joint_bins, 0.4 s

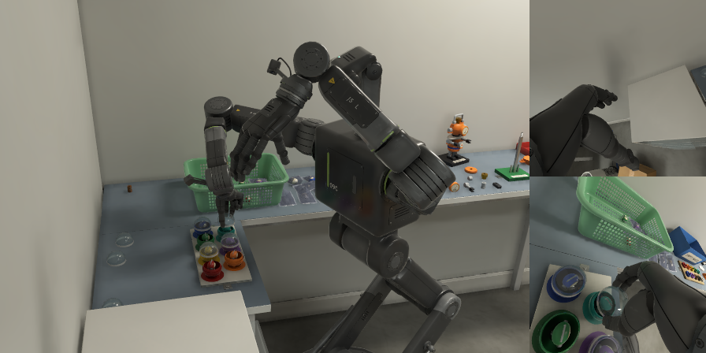R joints 105 60 -119 125 -84 107 20, 280 -334 83, -1 0 -100, -71 -70 1, 49, tips 16 14 124, 24 78 125, 6 78 125, -10 43 56, -22 42 51. L joints 129 36 -73 81 86 -105 44, 484 198 516, 0 0 -100, -100 0 0, 96, tips 15 12 123, 21 -106 124, 4 -106 125, -13 -107 122, -28 -104 102. Torso joints 272. Base. Camera 1013 1034 952, -49 -76 -42, -84 54 0

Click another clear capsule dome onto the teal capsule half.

118 124 125 124 117 120 131 90 128 128 128 128 128 128 128 128 128 128 128 128 128 128 128 128 128 128 128 128 128 128 255 128 128 128 128 128 128 128 128 128 128 128 128 128 128 128 128 128 128 128
